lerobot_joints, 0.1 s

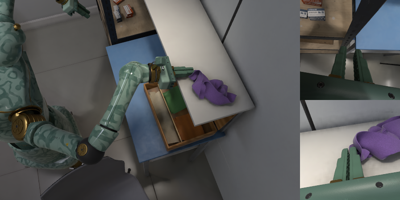R joints 140 51 -97 89 -159 73 36, 760 -372 377, 94 -29 -20, -26 -96 13, 2. L joints 139 62 -92 126 -115 87 23, 546 208 203, 55 -24 -80, -34 -94 5, 14. Torso joints 129. Base. Camera 437 -703 1144, 18 35 -92, 89 -45 0
{"right_j1.pos": 140.1, "right_j2.pos": 50.7, "right_j3.pos": -97.2, "right_j4.pos": 88.7, "right_j5.pos": -158.8, "right_j6.pos": 73.4, "right_j7.pos": 36.3, "right_grip.pos": 2, "left_j1.pos": 138.8, "left_j2.pos": 62.3, "left_j3.pos": -91.9, "left_j4.pos": 126.2, "left_j5.pos": -115.4, "left_j6.pos": 87.1, "left_j7.pos": 23.0, "left_grip.pos": 13, "t1.pos": 129.0, "forward.pos": 0.0, "left.pos": 0.0, "turn_left.pos": 0.0}

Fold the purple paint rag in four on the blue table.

{"right_j1.pos": 142.2, "right_j2.pos": 49.6, "right_j3.pos": -96.0, "right_j4.pos": 86.0, "right_j5.pos": -153.3, "right_j6.pos": 75.2, "right_j7.pos": 32.0, "right_grip.pos": 1, "left_j1.pos": 138.8, "left_j2.pos": 62.3, "left_j3.pos": -91.9, "left_j4.pos": 126.2, "left_j5.pos": -115.3, "left_j6.pos": 87.2, "left_j7.pos": 23.0, "left_grip.pos": 13, "t1.pos": 129.1, "forward.pos": -0.2, "left.pos": 0.0, "turn_left.pos": 0.0}
